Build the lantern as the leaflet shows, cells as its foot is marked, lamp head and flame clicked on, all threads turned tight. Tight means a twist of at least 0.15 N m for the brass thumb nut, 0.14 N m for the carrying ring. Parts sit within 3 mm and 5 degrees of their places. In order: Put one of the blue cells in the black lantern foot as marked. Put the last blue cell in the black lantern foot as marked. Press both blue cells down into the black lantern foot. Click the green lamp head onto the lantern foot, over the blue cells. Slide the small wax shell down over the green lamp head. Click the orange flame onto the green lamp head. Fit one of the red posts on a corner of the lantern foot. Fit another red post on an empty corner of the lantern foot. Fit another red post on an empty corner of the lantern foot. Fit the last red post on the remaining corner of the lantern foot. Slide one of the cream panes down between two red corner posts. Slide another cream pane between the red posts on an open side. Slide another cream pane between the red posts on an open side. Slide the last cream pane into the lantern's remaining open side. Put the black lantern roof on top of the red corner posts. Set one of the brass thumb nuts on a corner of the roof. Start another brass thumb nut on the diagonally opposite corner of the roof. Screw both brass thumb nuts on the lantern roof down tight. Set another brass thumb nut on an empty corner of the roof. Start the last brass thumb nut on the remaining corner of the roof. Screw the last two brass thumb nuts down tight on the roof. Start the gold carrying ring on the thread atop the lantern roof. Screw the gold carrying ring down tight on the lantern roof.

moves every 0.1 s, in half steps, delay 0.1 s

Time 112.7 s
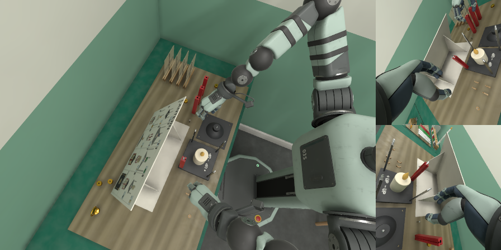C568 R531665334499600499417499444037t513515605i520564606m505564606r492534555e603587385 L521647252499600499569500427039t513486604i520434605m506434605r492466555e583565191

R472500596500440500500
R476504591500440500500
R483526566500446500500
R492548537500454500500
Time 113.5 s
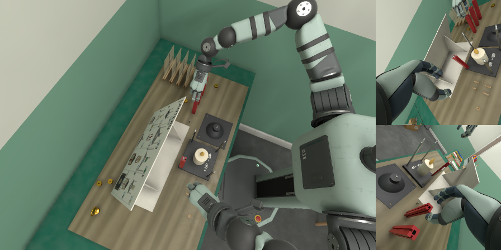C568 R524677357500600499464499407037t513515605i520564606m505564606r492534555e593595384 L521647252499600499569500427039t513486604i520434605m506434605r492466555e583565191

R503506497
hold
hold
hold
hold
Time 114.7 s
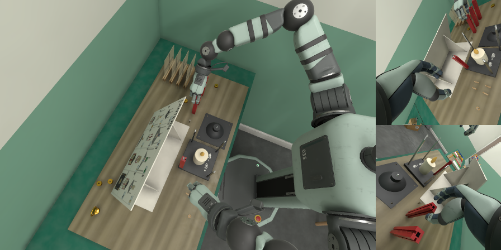C568 R524679356500600499464499407037t513515605i520564606m505564606r492534555e592596384 L521647252499600499569500427039t513486604i520434605m506434605r492466555e583565191

R502510498t500503500i500497500m500497500
R502524498t500506500i500494500m500494500
R502530498i500494500
R500528498t500506500i500493500m500494500
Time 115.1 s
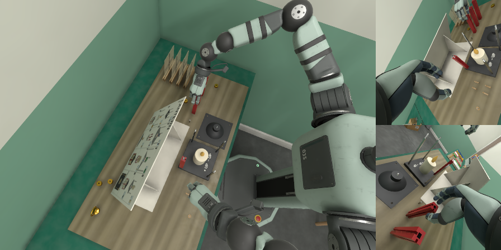C568 R524682356500600499464499407030t513518605i520560606m505560606r492534555e591598384 L521647252499600499569500427039t513486604i520434605m506434605r492466555e583565191

R502522498t500506500i500493500m500494500
R502516498t500505500i500493500m500494500
R502508498502500500500t500505500i499493500m500494500
Rt500506499i499493499m500494499
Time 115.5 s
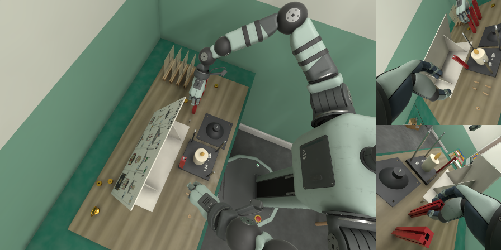C568 R524687356500600499464499407016t513524605i520553606m505553606r492534555e589599384 L521647252499600499569500427039t513486604i520434605m506434605r492466555e583565191

Rt500503499i499497499m500498499
Rt500508497i499496498m500498498
Rt501513496i499495498m500496498r500500498
Rt501514496i499494498
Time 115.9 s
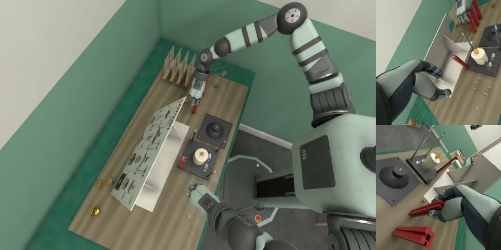C568 R524687356500600500464500407014t512525605i520551606m506552605r492534555e589599384 L521647252499600499569500427039t513486604i520434605m506434605r492466555e583565191

R502498498i499493498m499495498r500500497
hold
Rt502512497m499494498r500500498
hold
R502496498r500500498
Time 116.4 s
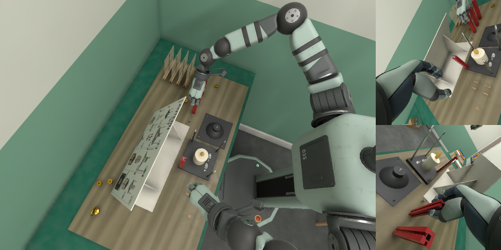C568 R524687356500600500464500407013t512525605i520551606m505552605r492534552e589599384 L521647252499600499569500427039t513486604i520434605m506434605r492466555e583565191

R502484498
R502470498
R503448497500502500500m500495498r500501498
R502430492500506500500e524474501
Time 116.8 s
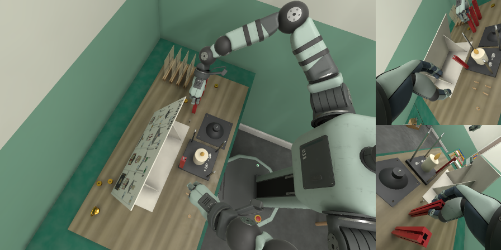C568 R524683356500600500464500407013t513525605i520551606m505551605r492534550e591596384 L521647252499600499569500427039t513486604i520434605m506434605r492466555e583565191

R501414478500522500500
R500408463500540500500r500501498
R499408451500552500500
R500414445500558500500
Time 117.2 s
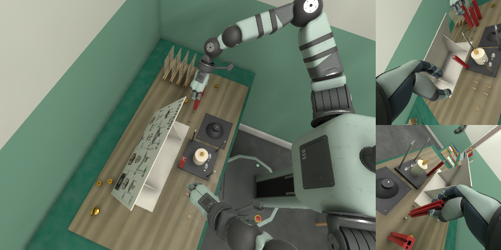C568 R524666351500600499446499416013t513525605i520551606m505551605r492535548e600589385 L521647252499600499569500427039t513486604i520434605m506434605r492466555e584565191

R499416442500562500500
R497418442500562500500
R497426442500562500500
R499438442500562500500
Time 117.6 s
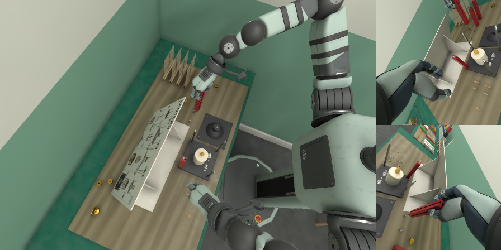C568 R523648340500600500415500447013t513525605i520551606m505551605r492536547e605579379 L521647252499600499569500427039t513486604i520434605m506434605r492466555e583565191

R499456442500562500500
R498472444500564500500e473450428
R496480444500564500500
R496484444500562500500
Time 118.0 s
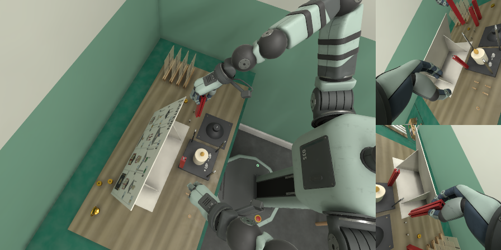C568 R522640328500600500401500489013t513525605i520551606m505551605r492536547e601568364 L521647252499600499569500427039t513486604i520434605m506434605r492466555e583565191

R497486448500556500500
R500488455500550500500
R502492466498540502500
R501500476498530502500
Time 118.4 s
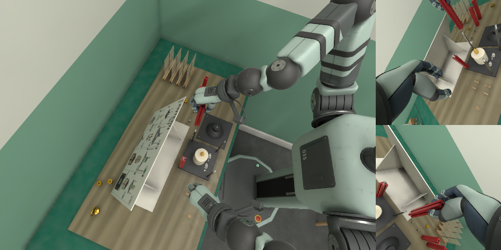C568 R521637318500600501404500528013t513525605i520551606m505551605r492536547e596562346 L521647252499600499569500427039t513486604i520434605m506434605r492466555e583565191

R501506488500516500500
R501510496
hold
R503502503
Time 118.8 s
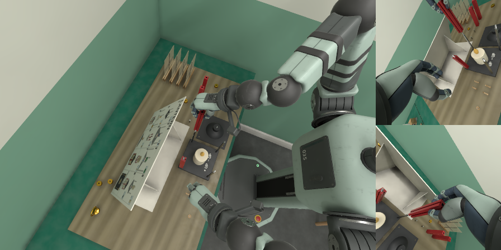C568 R521639315500600500407500537013t513525605i520551606m505551605r492536547e593562342 L521647252499600499569500427039t513486604i520434605m506434605r492466555e583565191

hold
hold
hold
hold
hold
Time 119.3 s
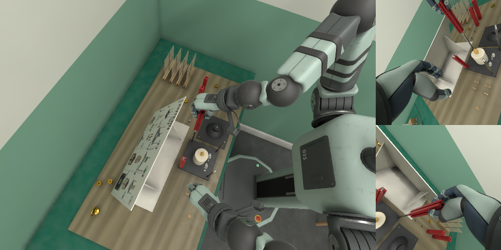C568 R521639316500600500407500537013t513525605i520551606m505551605r492536547e594562342 L521647252499600499569500427039t513486604i520434605m506434605r492466555e583565191

R502500502t500512497
hold
hold
hold
R504500501498504500500
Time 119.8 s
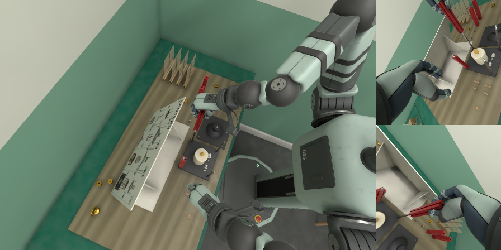C568 R521639316500600500407500537013t512525605i520550606m505551605r492536547e593562342 L521647252499600499569500427039t513486604i520434605m506434605r492466555e583565191

R503504503498508502500
R502506502500508502500
R502508500
R502506500
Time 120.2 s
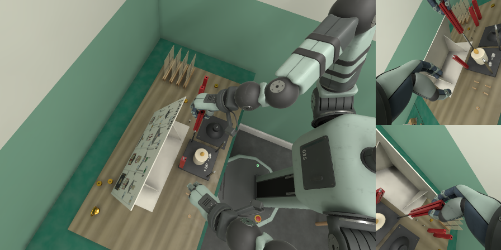C568 R521640316499600500409499541013t512525605i520550606m505551605r492536547e593562341 L521647252499600499569500427039t513486604i520434605m506434605r492466555e583565191

R504506501
R504508501t502513496i499494498
R504510501
R502510500
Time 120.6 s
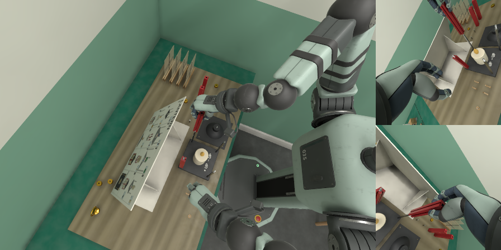C568 R521642316499600500409499541013t512525605i520551606m505552605r492536547e592563341 L521647252499600499569500427039t513486604i520434605m506434605r492466555e583565191

R502510500
R502510502
R502510502
R502510500
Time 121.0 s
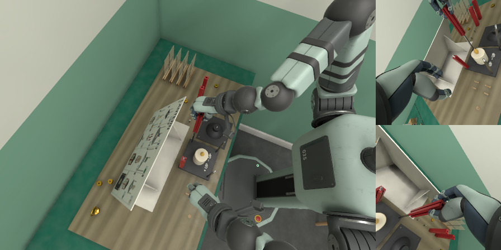C568 R521645316499600500409499541013t512525605i520551606m505552605r492536547e590563341 L521647252499600499569500427039t513486604i520434605m506434605r492466555e583565191

R504510501
R504510501
hold
R502504500
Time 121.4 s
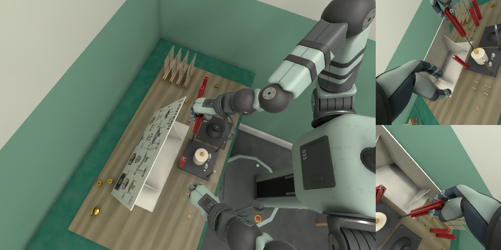C568 R521647316499600500409499541013t512525605i520551606m505552605r492536547e589564341 L521647252499600499569500427039t513486604i520434605m506434605r492466555e583565191

hold
hold
hold
R502512500
R502530500
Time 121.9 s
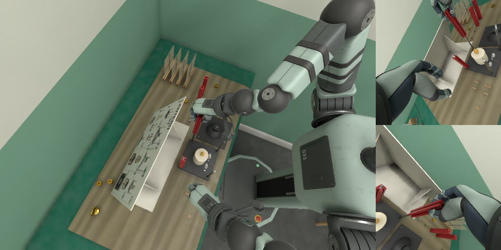C568 R521647316499600500409499541013t512525605i520551606m505552605r492536547e589564341 L521647252499600499569500427039t513486604i520434605m506434605r492466555e583565191

R502550500
R502564500
R504574501
R503578503e452540495
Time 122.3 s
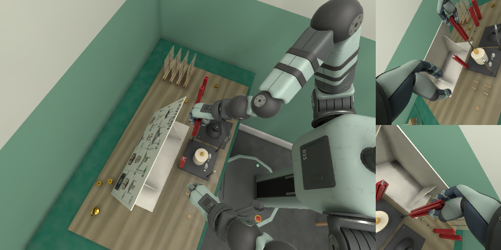C568 R520659316499600500409499541013t512525605i520551606m505552605r492536547e582569339 L521647252499600499569500427039t513486604i520434605m506434605r492466555e583565191

R502578500e450544495
R502576500
R502566500
R502554500
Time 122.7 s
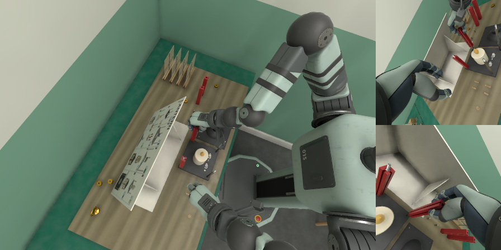C568 R520675316499600500409500541013t512525605i520551606m505552605r492536547e572578337 L521647252499600499569500427039t513486604i520434605m506434605r492466555e583565191

R504538501
R504524501
hold
R502502502
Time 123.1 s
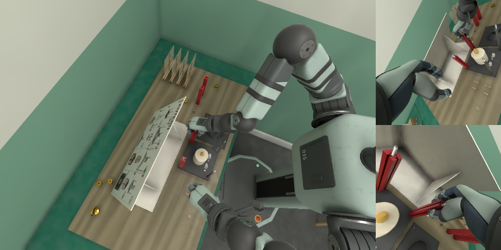C568 R520683316499600500409499541013t512525605i520551606m505552605r492536547e569581336 L521647252499600499569500427039t513486604i520434605m506434605r492466555e583565191

hold
hold
Rt502509497i499495498m500496498
Rt501503499i500498499m500499499
Rt500499500i500501500m500501500
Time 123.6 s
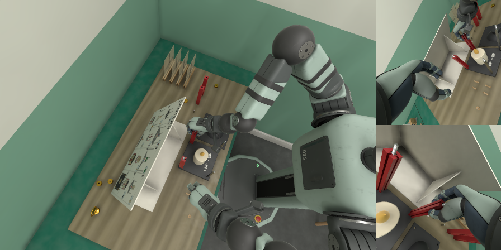C568 R520683316499600500409499541014t513525605i520551606m505552605r492536547e569581336 L521647252499600499569500427039t513486604i520434605m506434605r492466555e583565191

hold
Ri500501500m500501500
Rt500499500i500501500m500501500
R502498500t500497500i500503500m500503500
Rt500493500i500508500m500506500r500499502
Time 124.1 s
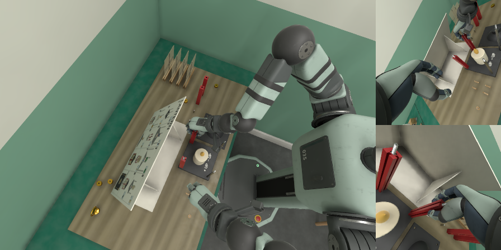C568 R520683316499600500409499541017t512523605i520553606m505553605r492536547e569581336 L521647252499600499569500427039t513486604i520434605m506434605r492466555e583565191

Rt500491500i500510500m500509500r500499504
Ri500509500m500509500r500500505
Rt500497500r500499505
Rr500499504
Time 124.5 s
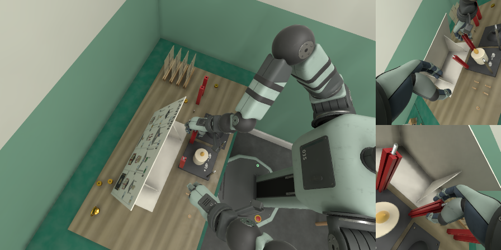C568 R520683316499600500409499541036t512515605i520563606m505563605r492535551e569581336 L521647252499600499569500427039t513486604i520434605m506434605r492466555e583565191

Rr500499503
Rr500500502
hold
Rr500500501
R502498500
R502486500
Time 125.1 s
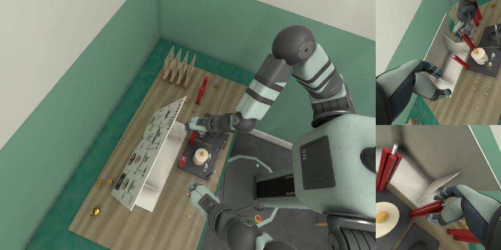C568 R520682316499600500409499541037t512515605i520564606m505565605r492534555e569581336 L521647252499600499569500427039t513486604i520434605m506434605r492466555e583565191

R502472500
R504452501
R505436505
R508426526
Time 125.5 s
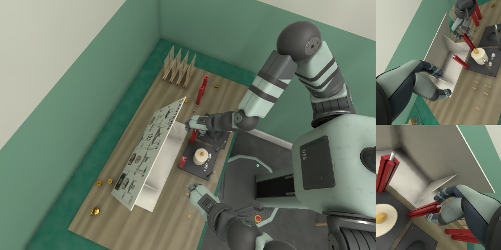C568 R520675316499600500409499541037t512515605i520564606m505565605r492534555e574576338 L521647252500600499569500427039t513486604i520434605m506434605r492466555e583565191

R513432554
R515462587500498500500
R518498611e541510601
R520518619500496498500
